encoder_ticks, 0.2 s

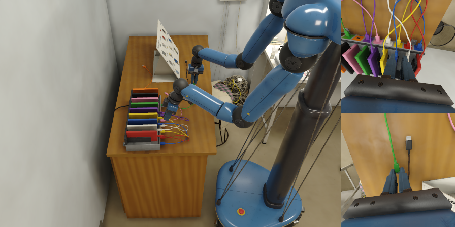R joints 33 14 72 6 -84 42, 466 -438 800, 8 7 -99, 96 25 9, 11. L joints -25 15 87 -6 -84 31, 558 23 904, 32 -3 -95, -11 99 -7, 18. Torso joints 762. Base. Camera 342 1067 1915, 13 -72 -68, -99 -17 -1
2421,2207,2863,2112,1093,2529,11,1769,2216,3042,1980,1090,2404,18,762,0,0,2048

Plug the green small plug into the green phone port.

2417,2208,2864,2192,1083,2452,0,1756,2224,3033,2018,1100,2390,18,762,0,0,2048
